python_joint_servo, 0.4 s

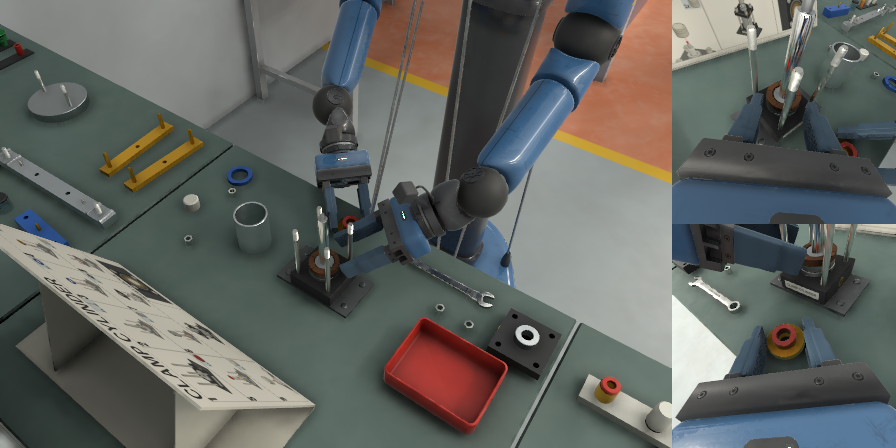R joints -21 -14 81 74 -22 96, 429 7 870, 63 63 -46, 71 -70 0, 47. L joints -2 -6 82 65 -42 99, 520 64 914, 63 -63 -45, -71 -71 -1, 52. Torso joints 827. Base. Camera 977 389 1599, -54 -41 -74, -59 80 -1
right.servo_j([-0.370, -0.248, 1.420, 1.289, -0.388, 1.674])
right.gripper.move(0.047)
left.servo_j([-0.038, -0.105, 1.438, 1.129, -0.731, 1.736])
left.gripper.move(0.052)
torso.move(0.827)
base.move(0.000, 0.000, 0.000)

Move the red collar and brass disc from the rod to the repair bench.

right.servo_j([-0.369, -0.248, 1.419, 1.291, -0.388, 1.672])
right.gripper.move(0.066)
left.servo_j([-0.074, -0.068, 1.402, 1.119, -0.700, 1.760])
